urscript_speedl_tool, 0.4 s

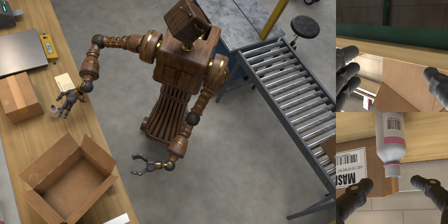R -481 1662 927, -78 57 -25, 31 0 -95, 48, tips 0 -34 145, 23 100 132, 0 32 147, -23 100 132. L 21 1813 592, -98 18 3, -3 0 -100, 83, tips 0 51 145, 23 -50 147, 0 -50 147, -23 -50 147. Camera 2655, 12 87 48, 99 -13 0

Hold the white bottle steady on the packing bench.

speedl(in_tool([-0.010, 0.006, 0.087, 0.00, 0.00, 0.00]), a=5) # right
rq_move(197) # right
set_thumb([0.000, 0.017, -0.004]) # right
set_index([0.000, -0.003, 0.002]) # right
set_middle([0.000, -0.022, -0.004]) # right
set_ring([0.000, -0.003, 0.002]) # right
speedl(in_tool([-0.001, 0.000, -0.001, 0.00, 0.00, 0.00]), a=5) # left
rq_move(86) # left
set_thumb([0.000, 0.000, 0.000]) # left
set_index([0.000, 0.000, 0.000]) # left
set_middle([0.000, 0.000, 0.000]) # left
set_ring([0.000, 0.000, 0.000]) # left
